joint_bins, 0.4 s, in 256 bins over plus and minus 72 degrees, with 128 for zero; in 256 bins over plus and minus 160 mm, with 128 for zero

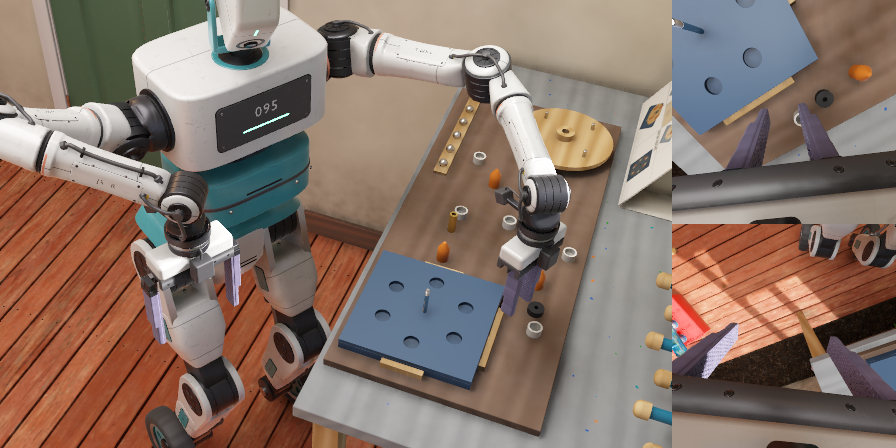R joints -22 128 28 125 120 -72 47, 350 -280 180, 0 0 -100, 0 100 0, 128. L joints 101 28 -110 60 -74 83 -144, 597 240 100, -1 0 -100, -11 99 0, 42. Torso joints 362. Base. Camera 1240 -733 1312, -56 47 -68, 61 79 4

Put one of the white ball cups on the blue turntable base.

128 128 128 128 128 128 128 255 118 120 129 101 128 126 112 83 128 128 128 128
